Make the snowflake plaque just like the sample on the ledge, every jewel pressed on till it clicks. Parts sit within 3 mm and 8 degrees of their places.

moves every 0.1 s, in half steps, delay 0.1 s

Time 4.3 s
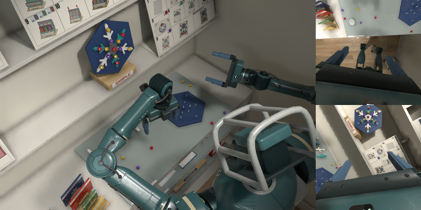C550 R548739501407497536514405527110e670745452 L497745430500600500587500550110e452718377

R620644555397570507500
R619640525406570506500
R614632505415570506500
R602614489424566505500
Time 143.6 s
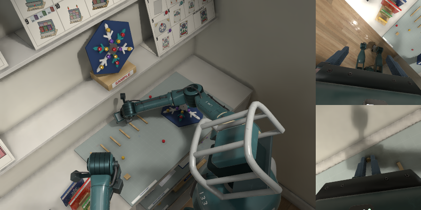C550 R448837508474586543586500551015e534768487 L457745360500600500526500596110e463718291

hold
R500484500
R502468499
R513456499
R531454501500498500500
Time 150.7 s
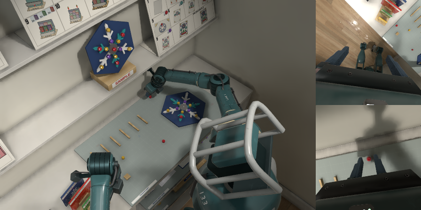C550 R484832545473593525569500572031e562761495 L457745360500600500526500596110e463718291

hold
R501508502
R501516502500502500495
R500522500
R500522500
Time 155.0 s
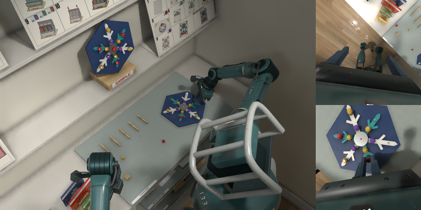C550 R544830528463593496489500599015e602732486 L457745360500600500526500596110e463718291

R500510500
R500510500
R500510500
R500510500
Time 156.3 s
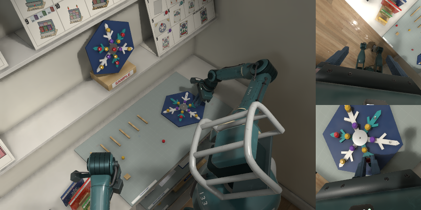C550 R544834528463593496489500599018e601733487 L457745360500600500526500596110e463718291

hold
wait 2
R500490500
R500478500
R499474498
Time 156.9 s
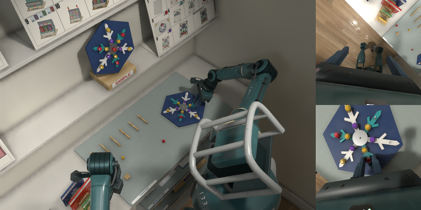C550 R544833528463593496489500599021e601733487 L457745360500600500526500596110e463718291

R492474495
R474484480500498500500
R454492462499498498511
R430498439501496497500
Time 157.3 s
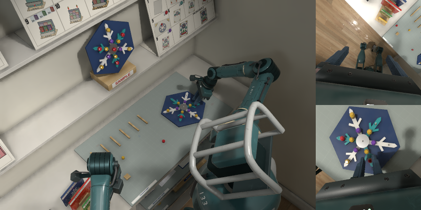C550 R542828526463593496489500599021e603730486 L457745360500600500526500596110e463718291

R415500427501496497500
R408500422501494497500
R408500422501494497500
R409500424500496496500
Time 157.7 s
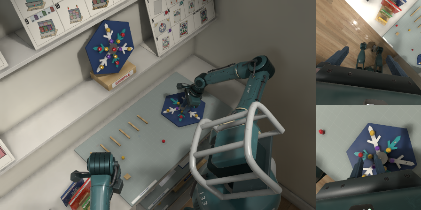C550 R525828511465594495485500599032e597729488 L457745360500600500526500596110e463718291

R408500422500496496500
R408500422501496497500
R408500422501496497500
R408498422501496497500
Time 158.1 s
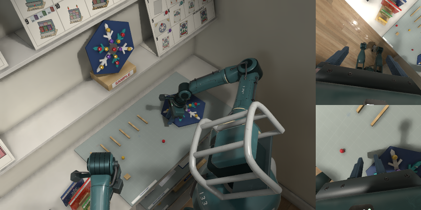C550 R505828494468595494482500598032e588738493 L457745360500600500526500596110e463718291

R409498424501496497500
R409500424501496497500e415574506
R409500424501496497500e406570497
R407498420501494497500e398570488
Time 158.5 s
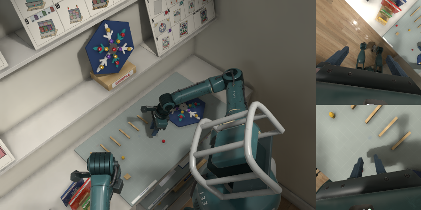C550 R488828480470595494479500598032e573755496 L457745360500600500526500596110e463718291

R410502421500494496500e396564480
R411500423501496497500
R414502425501496497500
R425508435501496497500
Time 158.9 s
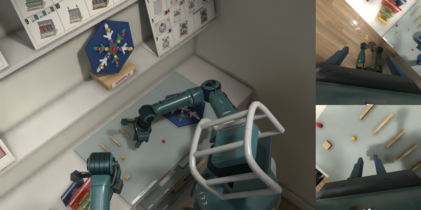C550 R468828463473596493475500597032e551769492 L457745360500600500526500596110e463718291

R444514452
R467516471500498500500
R485516486
R492512495
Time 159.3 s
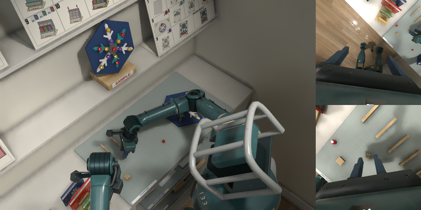C550 R454830450475597493473500596032e536775485 L457745360500600500526500596110e463718291

hold
hold
hold
R500508500
R500516500502500499495
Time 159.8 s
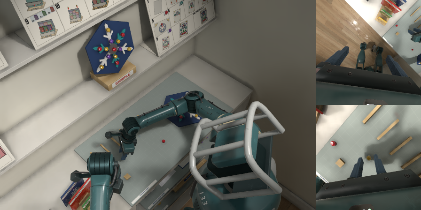C550 R453832449475597493473500596032e535776484 L457745360500600500526500596110e463718291

R500522500
R500524500
R500518500
R500510500
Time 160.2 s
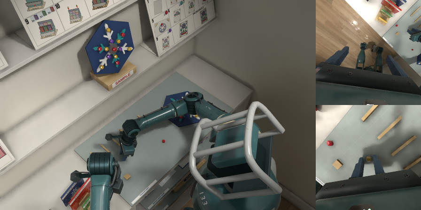C550 R453836449476597493473500596027e535777483 L457745360500600500526500596110e463718291

R498504501
hold
R500500500
R500500500500500500473
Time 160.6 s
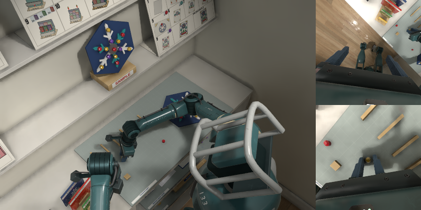C550 R453838449475597493473500596027e535778483 L457745360500600500526500596110e463718291

hold
hold
hold
hold
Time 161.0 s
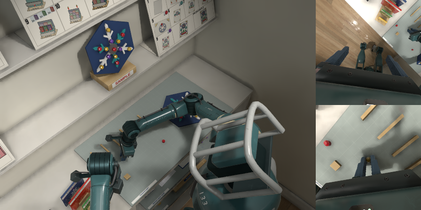C550 R453838449475597493473500596015e535778483 L457745360500600500526500596110e463718291

hold
R500484500
R503468501
R508456509
R519456521500504500500
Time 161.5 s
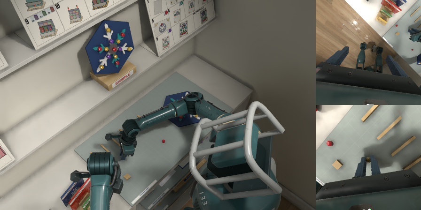C550 R453834449475597493473500596014e535776483 L457745360500600500526500596110e463718291

R543468549500508500500
R565484575500512500500
R580496592498514501500
R584500596500516500500e599450535
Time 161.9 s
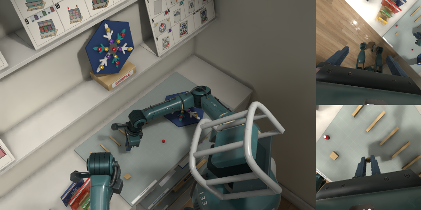C550 R461828459475597495478499598014e545771489 L457745360500600500526500596110e463718291

R586500598499516498500
R586500598499514498500
R586502598500514500500
R584500599500516500500
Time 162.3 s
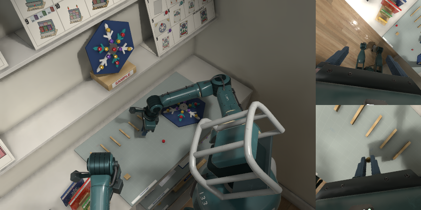C550 R479827480475597497489500599014e566760495 L457745360500600500526500596110e463718291

R584500599500516500500
R586500598500516500500
R586500598500516500500
R584500599500516500500
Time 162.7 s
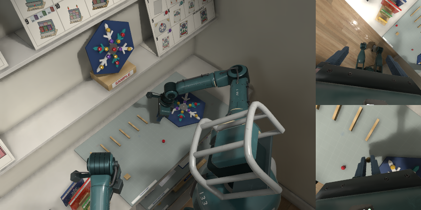C550 R497827502474597500501500600014e581747495 L457745360500600500526500596110e463718291

R586502598500516500500
R584502596500516500500
R583500598502514499500
R580500592502514499500
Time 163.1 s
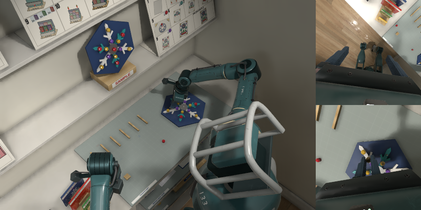C550 R515828523474596503513500599014e589737493 L457745360500600500526500596110e463718291

R570500580500512500500
R557502566500510500500
R538506545499508498500
R522508526
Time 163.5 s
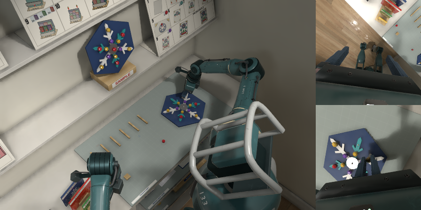C550 R529827539474596505521500598014e590736492 L457745360500600500526500596110e463718291

R512510512500502500500
R505508504
R501506502
hold
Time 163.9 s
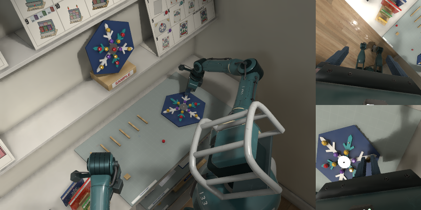C550 R534829544475597506524501597014e590737492 L457745360500600500526500596110e463718291

hold
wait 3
R499500498
hold
hold
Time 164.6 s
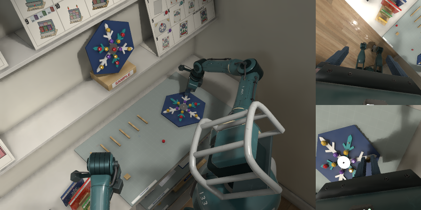C550 R533830544475597506524500597014e590737493 L457745360500600500526500596110e463718291

hold
R498502501
R496506500
R496510500
R497510499
R499510498
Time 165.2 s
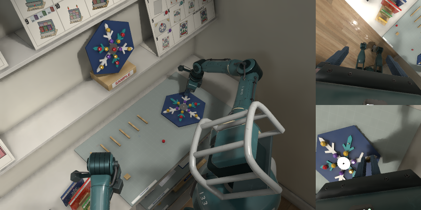C550 R533831544475597506524500597014e589738493 L457745360500600500526500596110e463718291

R500510500
R500512500
R500512500
R500512500
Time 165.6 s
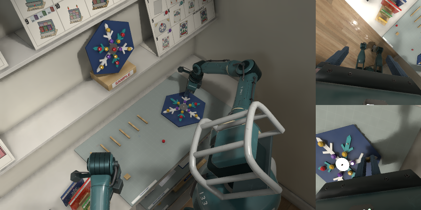C550 R533833544475597506524500597014e588739493 L457745360500600500526500596110e463718291

R498512501
hold
R499502498
R497500499
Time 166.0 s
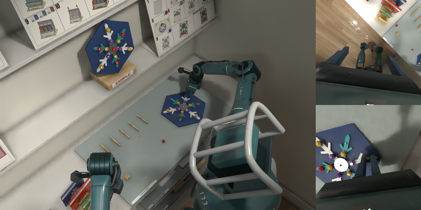C550 R533834544475597506524501597014e588740493 L457745360500600500526500596110e463718291

hold
hold
R497500499500500500514
R497500499500500500507
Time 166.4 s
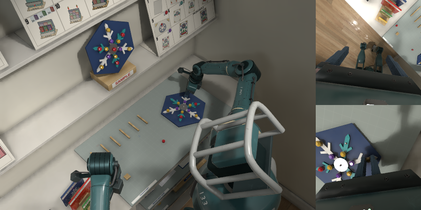C550 R533834544475597506524500597014e588740493 L457745360500600500526500596110e463718291

hold
hold
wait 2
R503488501
R502476499
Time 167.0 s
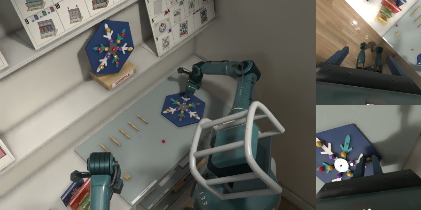C550 R533834544475597506524500597021e588740493 L457745360500600500526500596110e463718291

R499470498
R496472493
R488482472
R476492447500500500511
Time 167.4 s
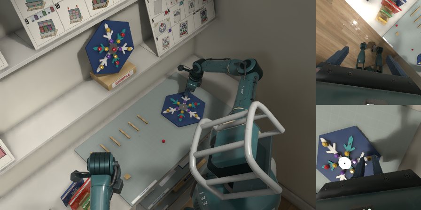C550 R532829544475597506524500597021e590737492 L457745360500600500526500596110e463718291

R462498420
R455500404e512484493
R453502396
R452500394
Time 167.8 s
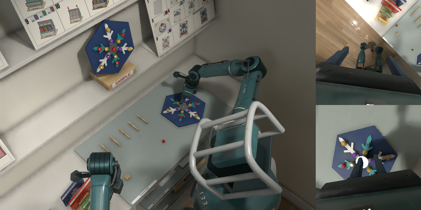C550 R525828528475597506524500597032e592733491 L457745360500600500526500596110e463718291

R452500391
R451500392
R452500394
R452502394
